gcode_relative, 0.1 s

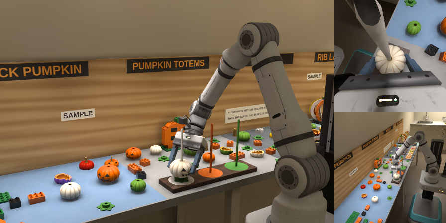R 193 -391 864, 53 25 -81, 43 -90 1, 82. Base. Camera 867 585 1334, -52 -83 -22, -85 53 1

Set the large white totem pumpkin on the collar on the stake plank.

G91 G1 X0.1 Y-0.3 Z-1.2 A0.0 B0.0 C0.0 S96.1
